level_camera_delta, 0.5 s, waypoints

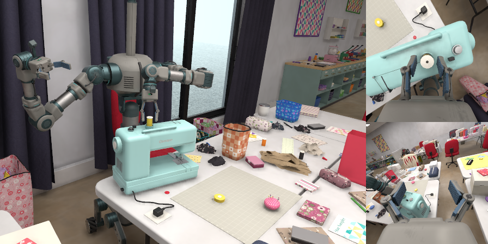R -470 243 1195, 87 7 -48, -48 27 -84, 96. L -122 460 1334, 7 91 -40, -98 -1 -19, 47. Base. Camera 793, 2 33 94, 100 -7 0

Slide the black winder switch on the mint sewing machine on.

R500500500500500500500 L498481501500500500501 B500500500
